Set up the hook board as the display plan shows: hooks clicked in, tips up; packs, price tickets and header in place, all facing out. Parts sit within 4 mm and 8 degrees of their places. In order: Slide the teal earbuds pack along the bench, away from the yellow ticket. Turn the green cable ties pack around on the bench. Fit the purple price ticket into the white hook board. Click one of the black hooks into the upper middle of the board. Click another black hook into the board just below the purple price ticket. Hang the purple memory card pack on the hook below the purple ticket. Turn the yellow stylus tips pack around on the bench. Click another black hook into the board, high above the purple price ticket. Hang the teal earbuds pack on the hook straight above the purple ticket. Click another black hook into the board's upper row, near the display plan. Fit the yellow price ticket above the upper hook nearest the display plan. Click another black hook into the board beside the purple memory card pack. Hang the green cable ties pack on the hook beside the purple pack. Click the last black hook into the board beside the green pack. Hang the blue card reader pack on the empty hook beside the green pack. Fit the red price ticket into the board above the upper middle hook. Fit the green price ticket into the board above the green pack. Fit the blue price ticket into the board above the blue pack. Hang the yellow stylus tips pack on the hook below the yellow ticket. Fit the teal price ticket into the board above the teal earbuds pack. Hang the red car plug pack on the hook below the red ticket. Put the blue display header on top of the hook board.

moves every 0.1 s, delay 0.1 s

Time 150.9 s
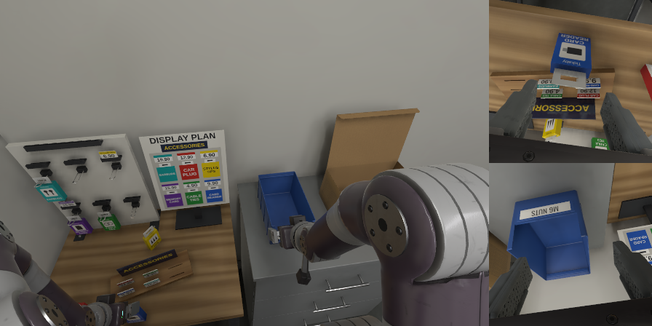C543 R530655344492579561401500487094e539547280 L410698306496591541400500490074e405577288

hold
hold
hold
hold
L500512503500499500500
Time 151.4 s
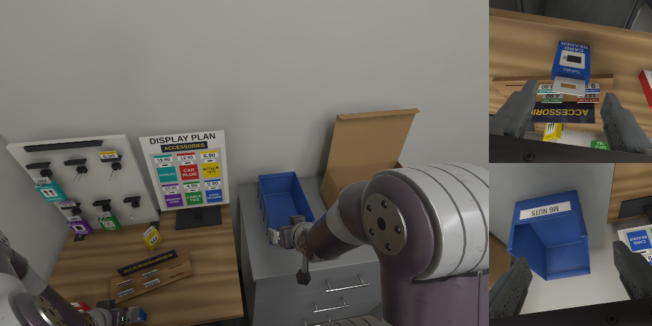C543 R530655344492579561401500487094e539547280 L410699304496591541400500490074e404578287

L499523507499498500500
L499527510499498500500
L499525511500499500497
L500520508
L500515506500500500497
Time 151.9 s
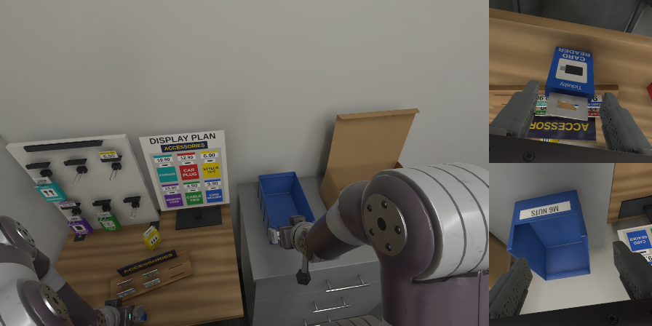C543 R530655344492579561401500487094e539547280 L410710309495591540401500488071e403589293

L500509504
L500504502500500500497
L500501500
L500500500500500500497
hold
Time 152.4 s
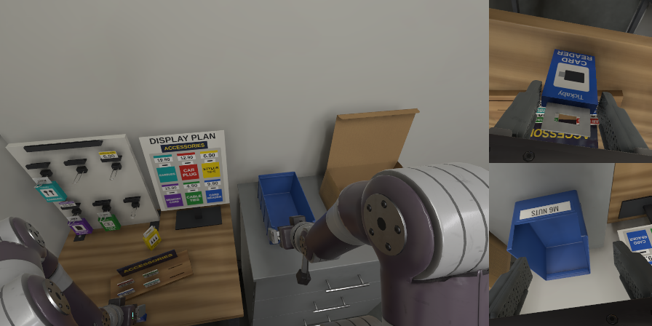C543 R530655344492579561401500487094e539547280 L410714310495592540401500488062e403594296

L501499499500500500497
hold
L500499499501500500497
L500499500
L500499500500500500497
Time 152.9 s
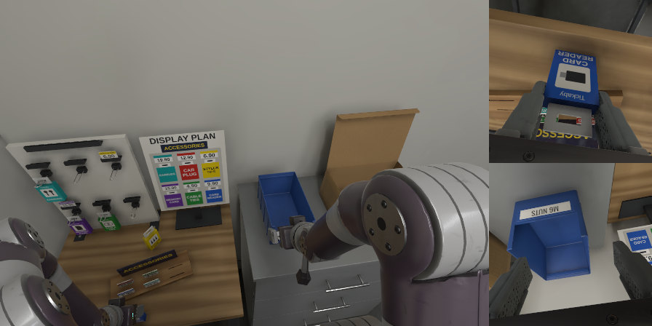C543 R530655344492579561401500487094e539547280 L410714310496591541401500488056e402594296

hold
hold
hold
L500488502
L498475508501499500500
L494466522503499500500
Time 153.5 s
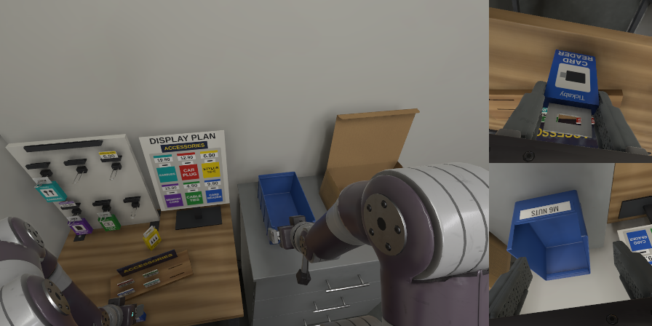C543 R530655344492579561401500487094e539547280 L410712311496591540401500488055e403592296

L489464536505499499500
L483467547509500501500
L478470553513500504500
L476473555516499507500
L476475555518499507500
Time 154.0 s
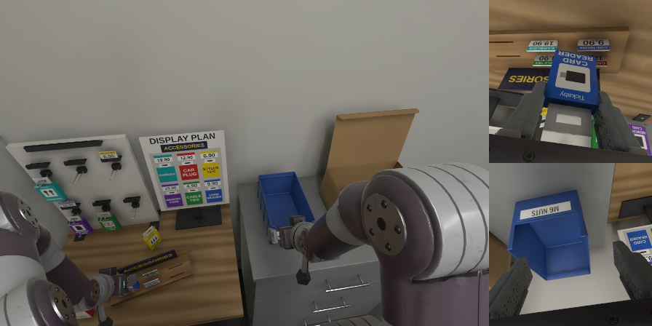C543 R530655344492579561401500487094e539547280 L402696330493586551401500487055e409577297

L478480557516500507500
L480488558513500505500
L486502557
L492515554501500500500
L498527547495500497500
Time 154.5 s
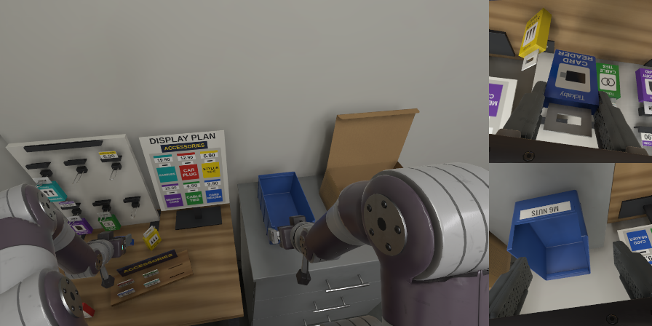C543 R530655344492579561401500487094e539547280 L392688360486571569401494485055e411581304

L503533539491500495500
L505530527491499495500
L504521517493499497500
L502511507
hold
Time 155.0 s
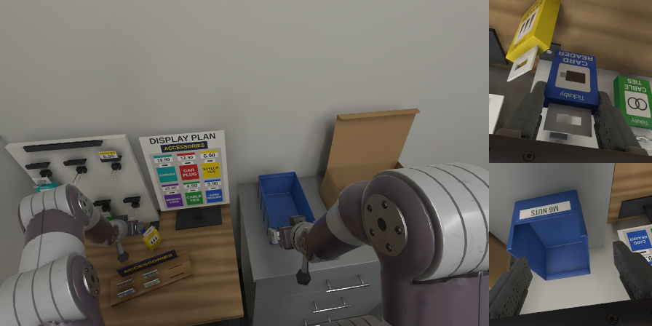C543 R530656344492579561401500487094e539547279 L393702379491579560401499485055e413595315

L501500499500500500500
hold
hold
hold
hold
hold
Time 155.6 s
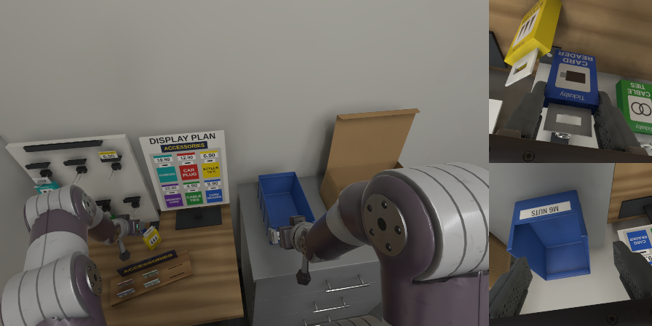C543 R530656344492579561401500487094e539547279 L393704379491580559401499485055e413596316

Re500500501 Le501503496
Re500500502 Le503505492
Re500500502 Le504506490
hold
hold
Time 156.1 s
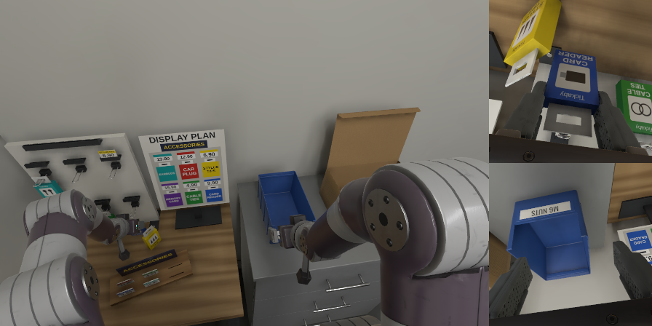C543 R530654344492579560401500487094e539546280 L393702379491580559401499485055e415596314

L501494501499500499500
L501490504498500499500
L500490506498500499500
L500495506497500500500
L499498507495501499500e500500508
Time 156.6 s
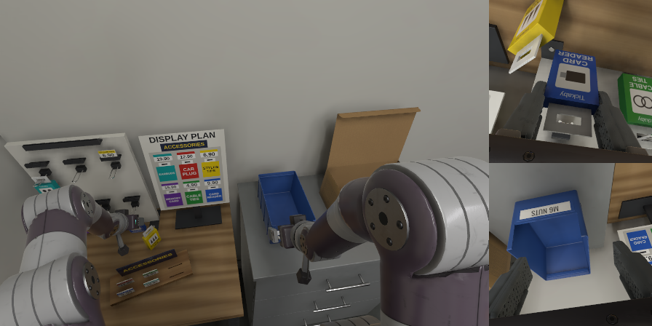C543 R530654344492579561401500487094e539546280 L393699381492582557401500485055e415594315

Re500502497 L499500509492501498500e498499514
L499500510492500498500
L499502509493500499500
L500500510494500499500
L499499509494500500500
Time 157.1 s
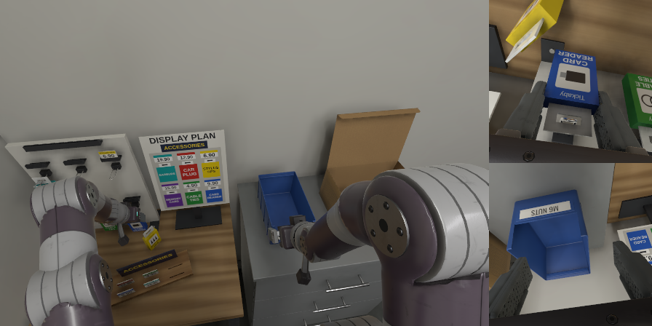C543 R530655344492579561401500487094e539547279 L393701386495589546401501486055e414595321

L497499510496499501500
L496499511
L498499509
L499500506
hold
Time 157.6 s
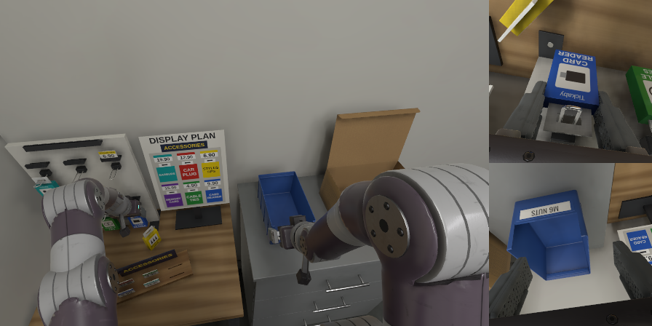C543 R530655344492579561401500487094e539547279 L392702391494591541401500486055e415600323

hold
L501499499
hold
L501499499500500500519
hold
hold
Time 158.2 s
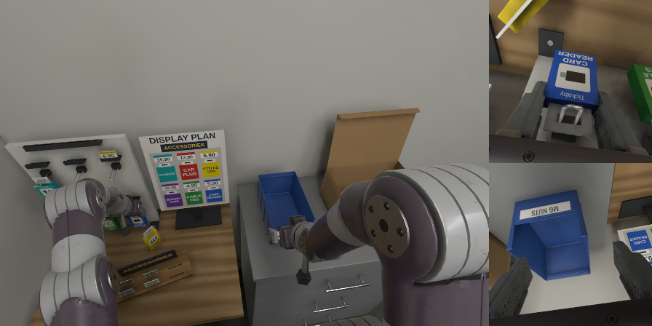C543 R530655344492579561401500487094e539547279 L392702392494591542401500485069e415600323

hold
L500498499
L501489495
L502478489500500500497
L501470483
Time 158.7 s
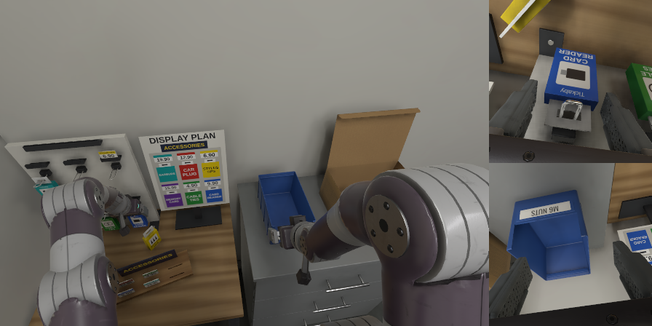C543 R530655344492579561401500487094e539547279 L392699391494591542401500486074e415599323

L500468476
L495474463500498499497
L489482450500497498500
L485487443500496497500
L484489440500496498500
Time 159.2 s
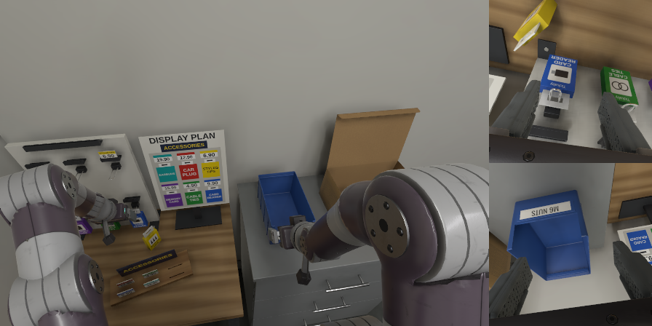C543 R530655344492579561401500487094e539547279 L388687373494591542402502483068e413581314

L486495440500496498500
L488502442500495498500
L492512448501495498497e482499479
L496522452501494498500e480509485
L500533458502494498500
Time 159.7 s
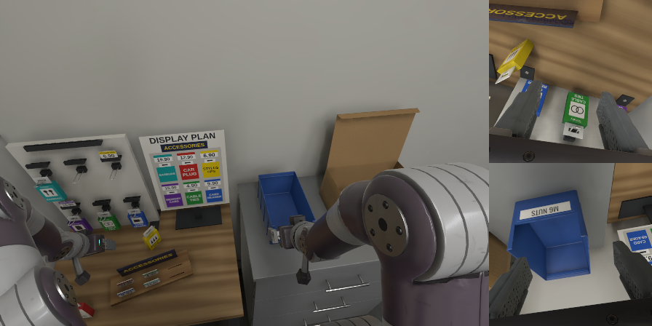C543 R530655344492579561401500487094e539547280 L382688346494590543403506475065e404573301

L505541461504494499500
L514543467508494502500
L522540473511494506500
L528532480513495509500
L530524486514496511500
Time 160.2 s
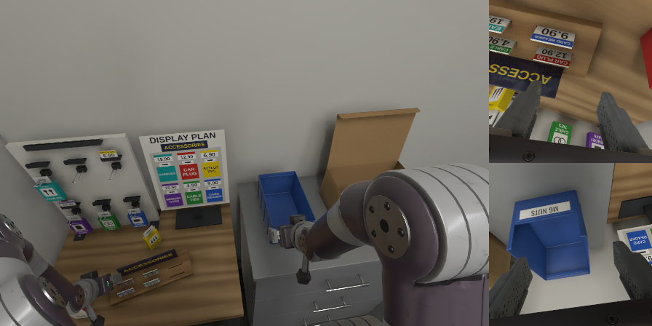C543 R530655344492579561401500487094e539547279 L388709328487583554406507466065e396589297

L527517491512497510500
L521512494510498508500
L513506497506499505500
L506502498
hold
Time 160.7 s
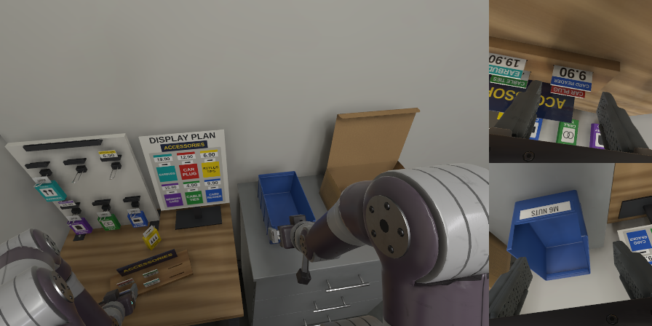C543 R530655344492579561401500487094e539547279 L398716325474571566407500462065e398610301

L501499500
L501499501
L497503508
L493509516501500501497
L492512520
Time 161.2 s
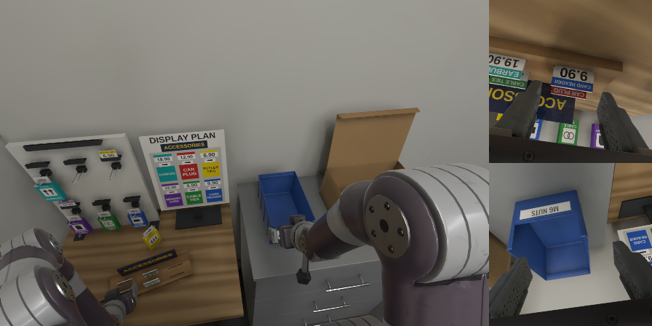C543 R530655344492579561401500487094e539547279 L397717327474570566407500462065e399610302

L492512520
L494509515500500500497
L496506509
L498502505500500500497
hold
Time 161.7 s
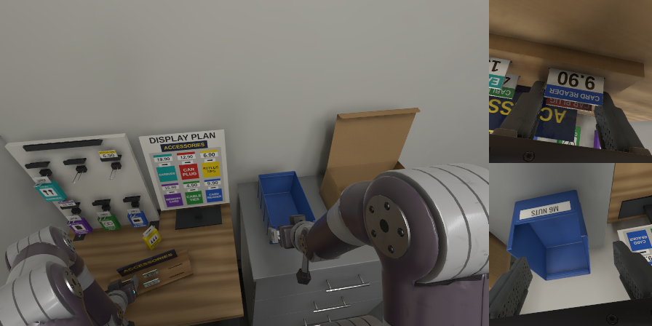C543 R530655344492579561401500487094e539547279 L393723335473570566407500462056e401615305

L501499499500500500497
hold
L501499499500500500497
hold
L500499500500500501497
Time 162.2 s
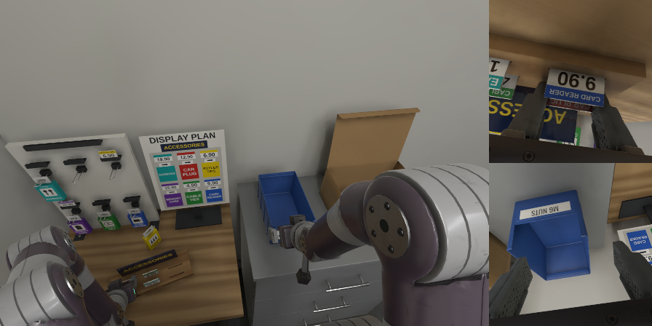C543 R530655344492579561401500487094e539547279 L394723335473570566407500462050e401615306

hold
L501499499500500500500
hold
hold
L500489500
L500479500
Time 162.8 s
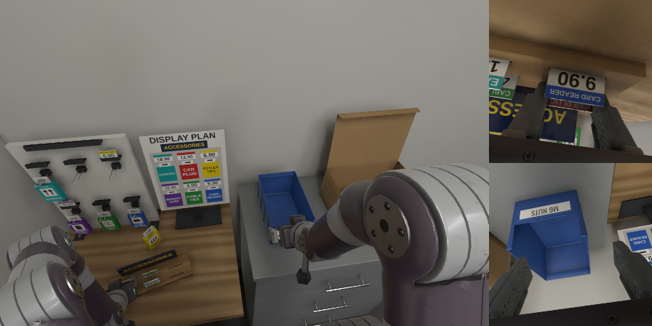C543 R530655344492579561401500487094e539547279 L394723335473570566407500462050e401615306

L499472501501501500500
L497468504502502501500
L494456508503503501500
L492446511504504501500
L490441513504505501500
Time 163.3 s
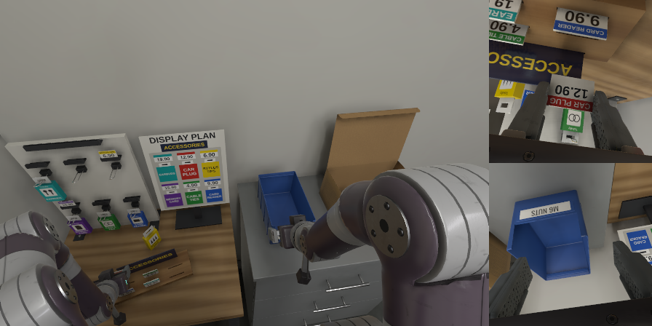C543 R530655344492579561401500487094e539547279 L392704338475568569406500465050e402600303

L487439515504505501500
L484440517503504500500
L482441518502504500500
L482442519501504500500
L481443520501503499500
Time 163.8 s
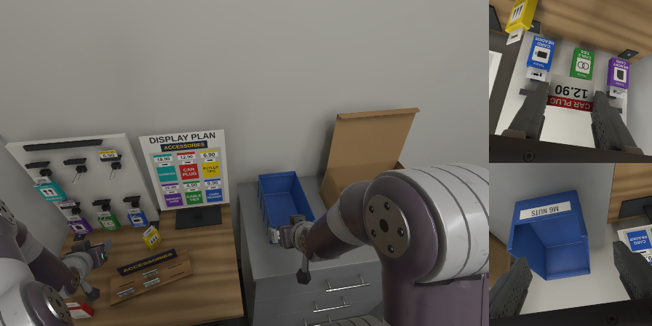C543 R530655344492579561401500487094e539547279 L384674346480564574404501473050e406572293

L480443523501503499500
L481445525501503500500
L481447530502503501500
L482450534503503501500
L482453539503504501500
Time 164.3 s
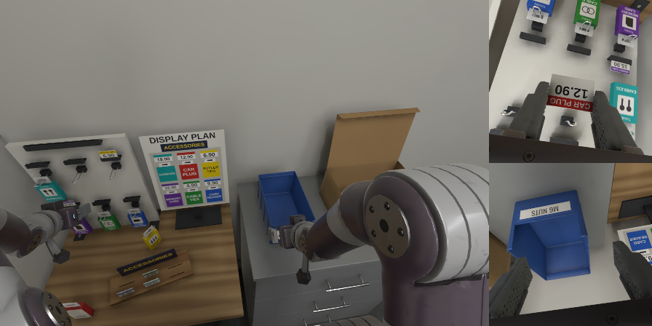C543 R530655344492579561401500487094e539547279 L374645360484563576402501478050e413556286

L482456542503504501500
L484459544504503501500
L486463543505503501500
L489471535504503501500
L493480525503502501500
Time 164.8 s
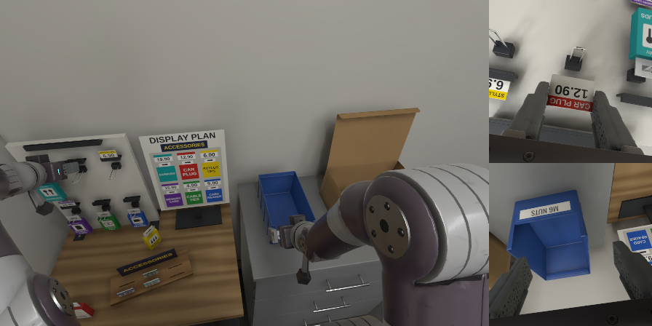C543 R530655344492579561401500487094e539547279 L366624382488558581401501484050e413556290

L497489513
hold
hold
hold
hold
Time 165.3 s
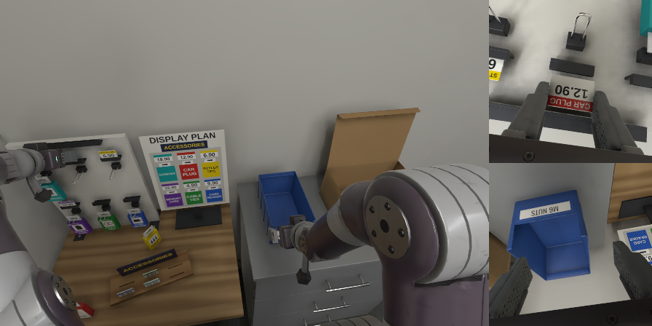C543 R530655344492579561401500487094e539547279 L364621387488556582401500485050e412558292

hold
hold
L502499499
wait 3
L500501506
L500502512499501500500
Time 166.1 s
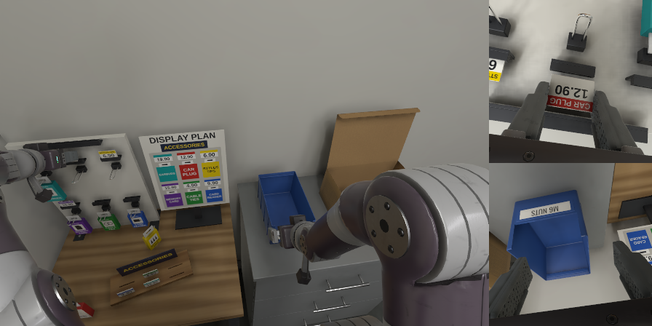C543 R530655344492579561401500487094e539547279 L364621387488556582401500485050e412558293

L500503510
L501503505499500500500
L501504501497500500500
L501503500494500499500
L501504501490500498500
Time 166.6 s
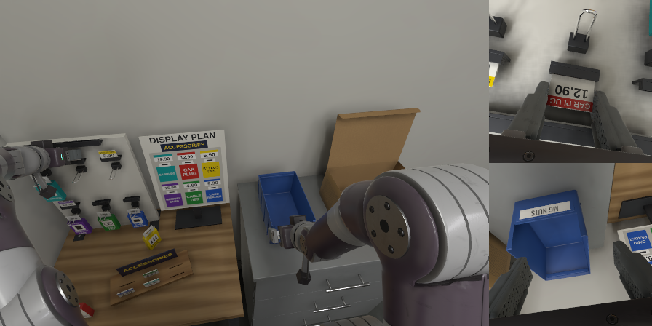C543 R530655344492579561401500487094e539547279 L364623391489559580401500486050e411561296

L501503502487500498500
L500504501490503499500
L500502499496505500500
hold
hold
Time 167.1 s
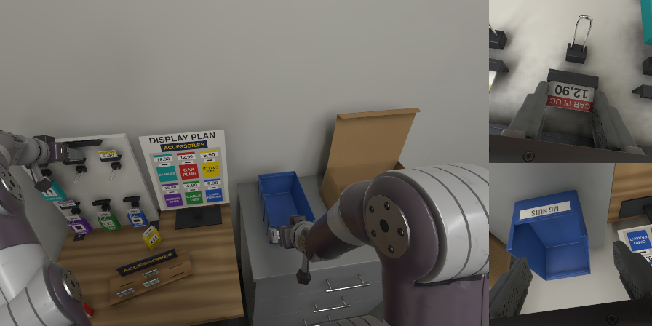C543 R530655344492579561401500487094e539547279 L364625392493571570401501490050e409565299

hold
L501499499
L501499499500501500517
hold
hold
hold
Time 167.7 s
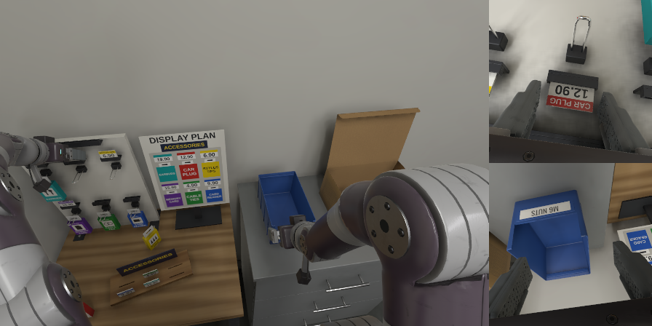C543 R530655344492579561401500487094e539547279 L364626392494570571400501491067e409565299

L501497497
L503490489
L505486479500500501500
L512496469501500501500
L520513463503500501500
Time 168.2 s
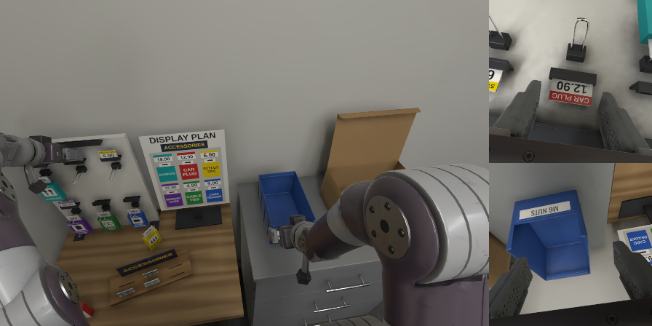C543 R530655344492579561401500487094e539547279 L365623388494570571400500491067e411561296

L526531463502499501500
L529543466500498501500
L530550470499498500500
L530552472498498499500
L529552473498497499500
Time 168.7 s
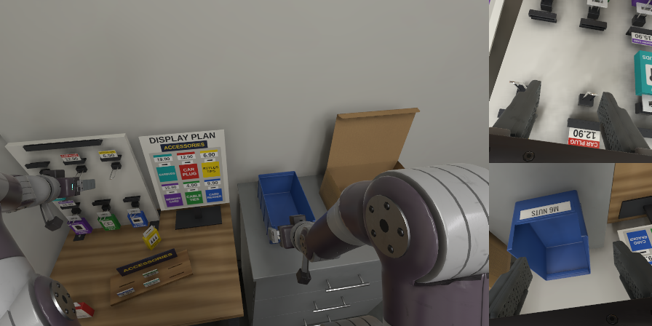C543 R530655344492579561401500487094e539547279 L377639371491568573401499489067e416554289

L529552473498497499500
L529551474499497499500
L529551474499497500500e496524516
L528551474500496500500
L527551474500495500500
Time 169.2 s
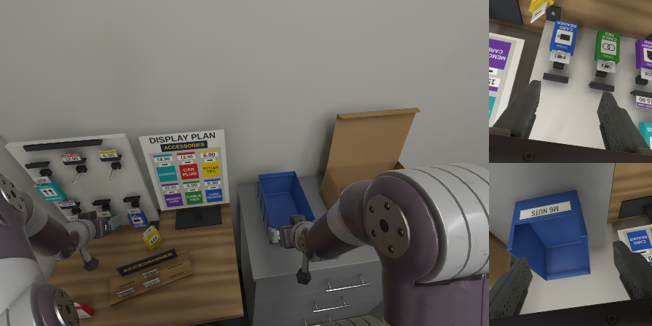C543 R530655344492579561401500487094e539547279 L392667358489570570401500484067e415564294

L528551474501495500500
L528550473502494501500
L527550473502493501500
L527550473503493501500
L527549474504493502500
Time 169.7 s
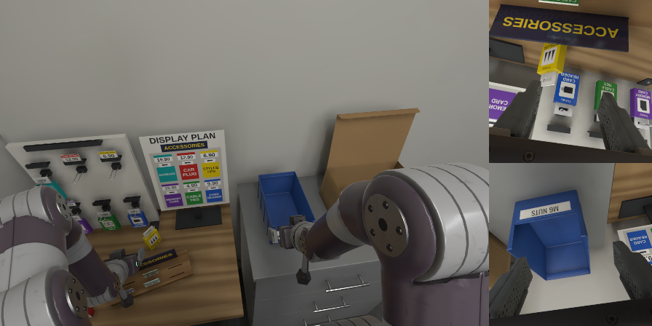C543 R530655344492579561401500487094e539547280 L406695344481568570404500474067e415586306

L525546475504493502500
L520536480503494501500
L515525486502495501500
L508513493
hold
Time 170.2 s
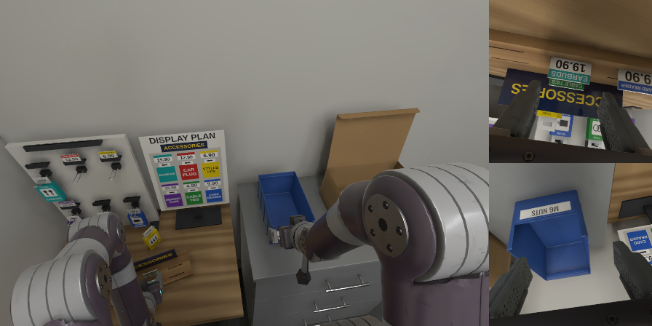C543 R530655344492579561401500487094e539547279 L417716333471564571407500463067e426615314

hold
L500499499
L500500501
L498503509
L495507518501501499497
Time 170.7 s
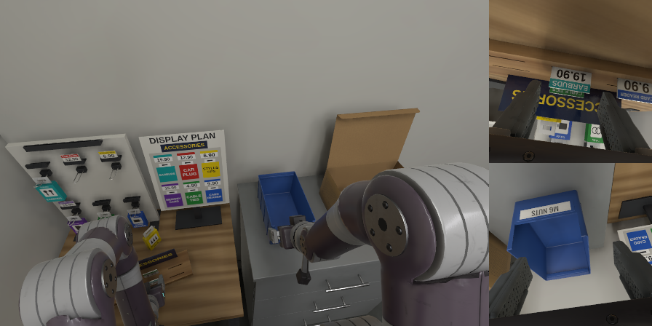C543 R530655344492579561401500487094e539547280 L417717333471564571407500462067e427617314

L493509521
L492509520500500500497
L494507514
L496504509500500500497
L498502504
